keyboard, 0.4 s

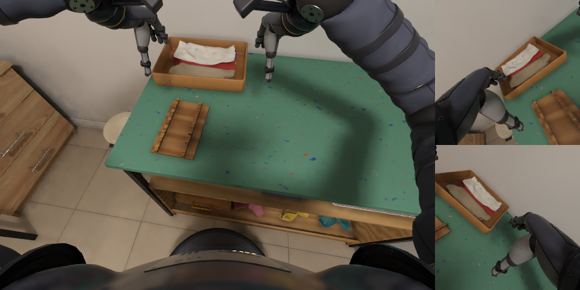R 114 282 425, -2 99 11, -6 -11 99, 96, tips 15 -12 123, 21 106 124, 4 106 126, -13 107 121, -28 104 102. L -155 282 444, 4 99 10, -21 10 -97, 96, tips 15 12 123, 21 -106 124, 4 -106 125, -13 -106 121, -28 -101 104. Base. Head 0 58. Camera 1260, 0 85 53, 100 0 0

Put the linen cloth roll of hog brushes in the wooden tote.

esc
